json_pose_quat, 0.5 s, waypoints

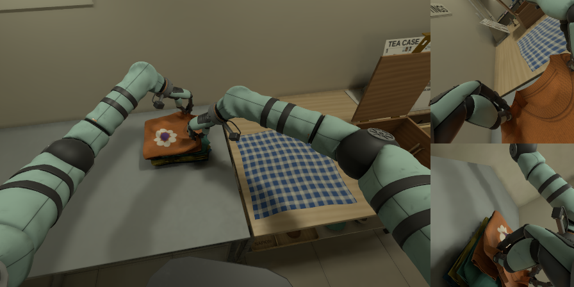R 518 130 119, 16 14 -98, -12 99 12, 0, tips 14 38 103, 19 48 105, 3 44 103. L 635 198 120, 3 -3 -100, -63 77 -4, 0, tips 14 -36 104, 18 -47 105, 3 -41 103. Base. Head 8 46. Camera 121 13 597, 62 10 -78, 14 -99 -1
{"right": {"position": [0.518, 0.130, 0.119], "rotation": [0.086, -0.057, 0.993, 0.063], "gripper": 0.000, "thumb": [0.014, 0.038, 0.103], "index": [0.019, 0.048, 0.105], "middle": [0.003, 0.044, 0.103]}, "left": {"position": [0.635, 0.198, 0.120], "rotation": [0.007, -0.335, 0.942, -0.020], "gripper": 0.000, "thumb": [0.014, -0.036, 0.104], "index": [0.018, -0.047, 0.105], "middle": [0.003, -0.041, 0.103]}, "base": [0.000, 0.000, 0.000], "head": [0.139, 0.803]}

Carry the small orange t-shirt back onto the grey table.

{"right": {"position": [0.516, 0.130, 0.123], "rotation": [0.084, -0.057, 0.992, 0.068], "thumb": [0.018, 0.068, 0.083], "index": [0.016, 0.025, 0.093], "middle": [0.004, 0.036, 0.099]}, "left": {"position": [0.635, 0.198, 0.124], "thumb": [0.018, -0.069, 0.082], "index": [0.015, -0.021, 0.091], "middle": [0.004, -0.033, 0.099]}, "head": [0.138, 0.803]}
